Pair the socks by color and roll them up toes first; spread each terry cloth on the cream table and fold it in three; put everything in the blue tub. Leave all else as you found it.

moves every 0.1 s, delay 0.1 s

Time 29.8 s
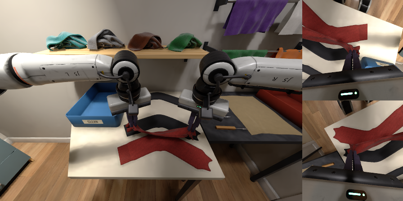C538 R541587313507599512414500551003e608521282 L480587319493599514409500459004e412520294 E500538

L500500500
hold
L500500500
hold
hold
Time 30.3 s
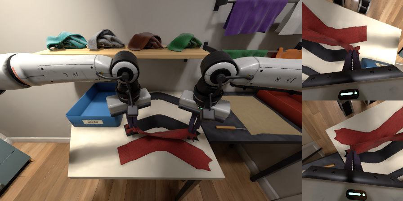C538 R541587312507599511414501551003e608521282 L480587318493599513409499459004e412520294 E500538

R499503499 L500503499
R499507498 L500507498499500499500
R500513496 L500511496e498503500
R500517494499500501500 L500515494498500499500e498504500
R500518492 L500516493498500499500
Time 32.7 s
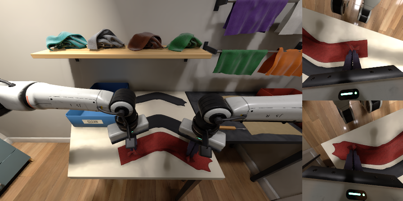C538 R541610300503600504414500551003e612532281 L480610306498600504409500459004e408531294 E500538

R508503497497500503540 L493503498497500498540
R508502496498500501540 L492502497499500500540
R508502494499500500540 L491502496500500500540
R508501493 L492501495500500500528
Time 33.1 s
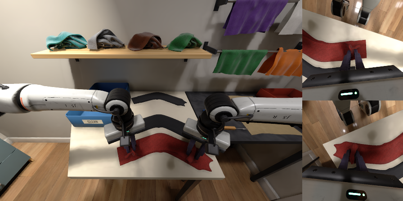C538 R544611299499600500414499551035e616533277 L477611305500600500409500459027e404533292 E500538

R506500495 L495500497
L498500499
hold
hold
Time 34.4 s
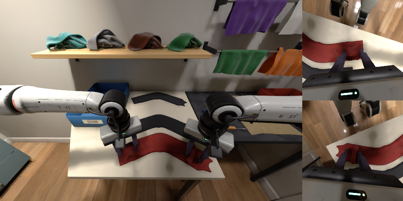C538 R542607296501600500414501550041e615532278 L475611304500600500409500459055e402533291 E500538

R491500497
R495500498500500501497
R498500499
hold
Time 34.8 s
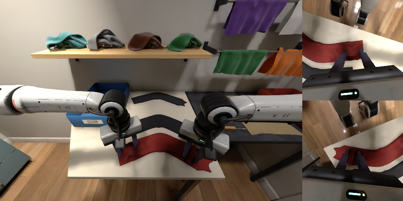C538 R539607295500600500414500551032e612531280 L475611304500600500409500459055e402533291 E500538

hold
R500501500
R500502500
R500504500
R500506500
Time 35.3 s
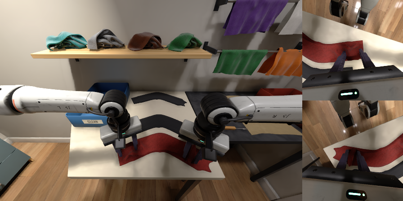C538 R539608295500600500414500551032e612532280 L475611304500600500409500459055e402533291 E500538

R500506500
R500506501
R500506501
R500505500
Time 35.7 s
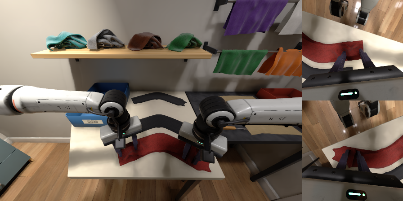C538 R539611295500600500414500551032e612533281 L475611304500600500409500459055e402533291 E500538

R500504500
hold
R501503500499500499500
hold
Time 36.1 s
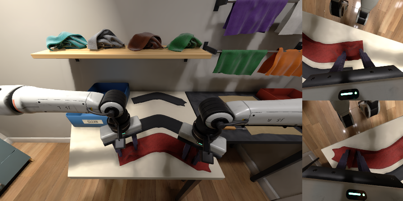C538 R539611295500600500414500551032e612534281 L475611304500600501409500459055e402533291 E500538

hold
R504502498500501500540
R507502496500501501540
R509502494499500500540
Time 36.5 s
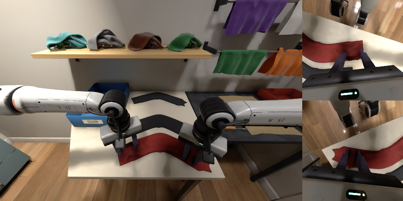C538 R540611295500600500414500551032e613534281 L475611304500600500409500459055e402533291 E500538

R510502493499500499540
R508502495500500500534
R505502498500500500500
hold
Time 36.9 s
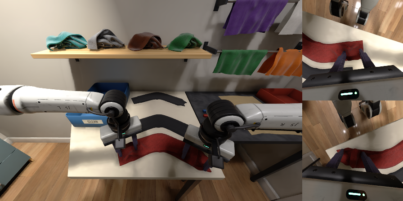C538 R543611293499600500414499551072e616534277 L475611304500600500409500459055e402533291 E500538

hold
hold
R501501499
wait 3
R501493499500500498500 L500492500501500500500
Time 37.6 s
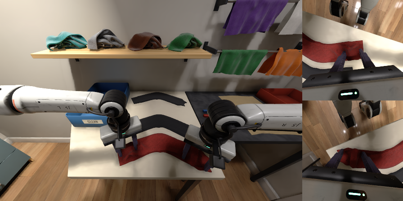C538 R543611292499600500414499551074e617534276 L475611304500600500409500459055e402533291 E500538

R500485500502500497500 L500485501502500501500
R500481502504500497500 L500482502504500502500
R501482503505500496500 L500483503506500503500
R501486507507500496500 L500486506507501504500
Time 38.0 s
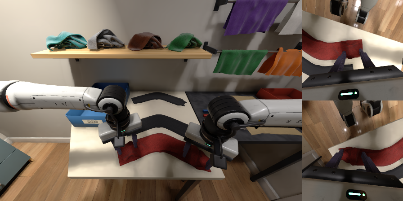C538 R544606293503600503414501551074e616531277 L475605304499600504409500459055e402530291 E500538

R501490512508499496500 L500491510507501504500
R502493518507499495500 L500493517508500504500
R502494524507500495500 L500494521508500504500e510490503
R502495529508500496500 L500495526508500503500e509490502
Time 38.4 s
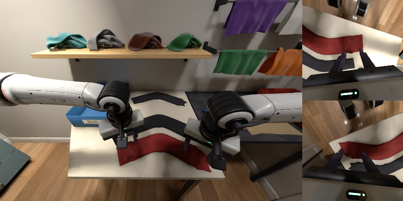C538 R544601298509599514414501550074e612528280 L475601309493599515409500459055e405525292 E500538

R503496534508499496500e492493506 L500496529508501503500e508495502
R504496539508499496500 L499496534508501504500
R504496544508500496500 L499497538509500504500
R505498548508500495500 L500497543509500503500
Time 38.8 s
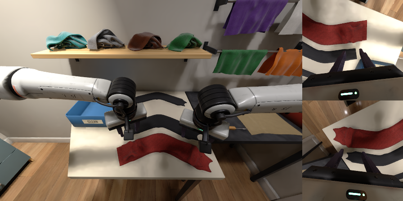C538 R545599313515595526413500550074e609525283 L475599322488596527408500460055e410523293 E500538

R504498550508499495500 L501497544508501503500
R503498543506499497500 L500499537507500503500
R503499532505500498500 L500500528505500502500
R502500517 L500499515
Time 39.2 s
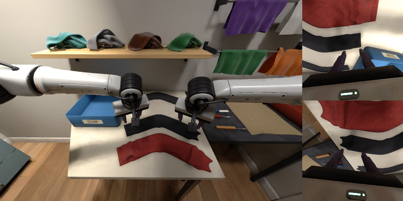C538 R547598333521591535413501550074e604526286 L475598339483591538408500460055e415523295 E500538

hold
R500500500 L500500500
L500500500501500500500
hold
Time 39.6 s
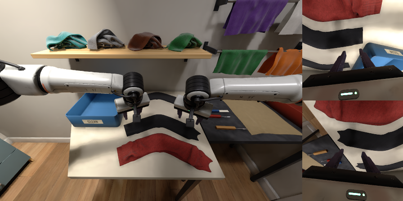C538 R548598337522590537413501550074e603526287 L475597343483590540408500460055e416523296 E500538

hold
R501500510501500499494 L500500510501500500494
R501500521501499499500 L500500521501501501500
R501501532502499499494 L500502532501501501494
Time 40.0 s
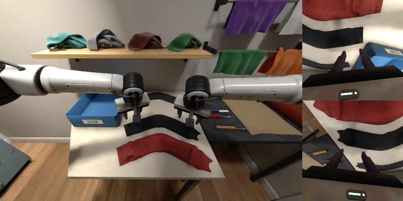C538 R548598339523590538413501550074e602526288 L475597345483590541408500460055e416523296 E500538

R501501540503499499500 L500502540503501501500
R502502543503499499494e485502509 L499502543504501501500
R503502542503499499500e486502508 L499503543504501501494
R503503541504499499494e484504509 L498504542503501501500
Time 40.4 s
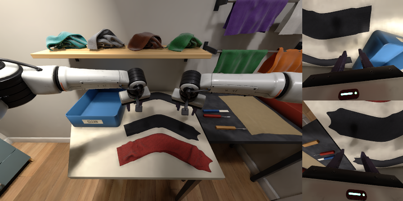C538 R549599355524588541413501549068e597527291 L475598361482588543408500462049e422526298 E500538

R504504540504499498494 L498504542503502501494
R504504539504499498500 L499505542504502501500
R504506538503499499494 L499506541504501501496
R505510537 L497510540
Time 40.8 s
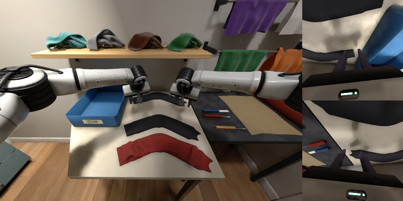C538 R550600373526586545412501548056e590530295 L474600380481586547407499463043e430530300 E500538

R505513535502500500494 L496513538
R504513528 L496513530
R503510519501500500494 L498511521
R501505510 L499506511
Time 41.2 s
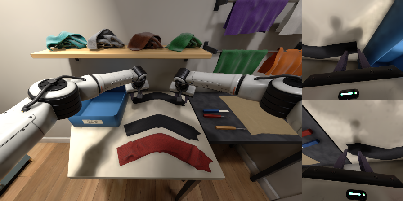C538 R553605388526585546412501548044e581535298 L472605395480585548407499463039e444538301 E500538

L500502504
hold
hold
hold
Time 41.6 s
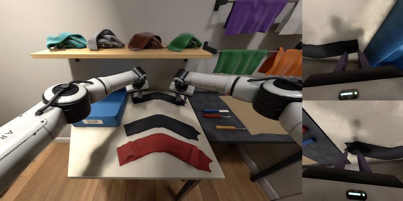C538 R553607390526585547412500548038e579536299 L472607398481585549407500464039e448541301 E500538

R500502501 L500501501
R500504502 L500503502
R500506502 L501505502
R499506502 L501506502
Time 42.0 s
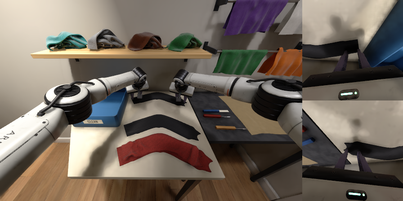C538 R553608391526585547412500548038e579537299 L472608399480585549407500463039e449541301 E500538

R499506502 L501506502501501500500
R499506502 L501506502
R499506502500499501500 L500506502
R499505502 L502506502
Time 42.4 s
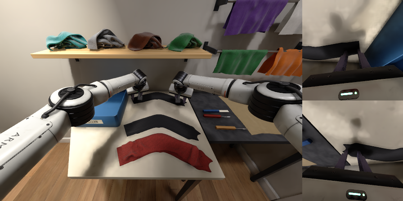C538 R553610392526585547412500548038e577539299 L473610400481584550407500464039e450543301 E500538

R500507502
L502506501
R499507500
hold
